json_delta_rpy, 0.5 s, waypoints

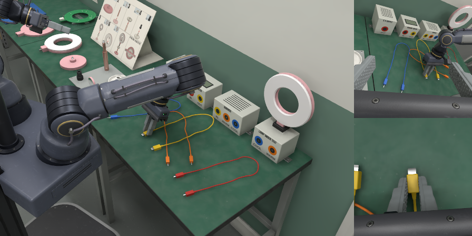R 398 -200 19, -36 14 -92, 34 94 0, 16. L 372 143 345, 58 -70 -41, -57 -72 40, 110. Base. Camera -419 -875 934, 65 43 -63, 57 -82 2

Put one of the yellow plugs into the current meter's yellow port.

{"right": {"position": {"x": 20.2, "y": -6.6, "z": 54.6}, "rotation": {"roll": 0.0, "pitch": 0.0, "yaw": -12.6}, "grip": 0.00}, "left": {"position": {"x": 0.0, "y": 0.2, "z": 0.0}}}
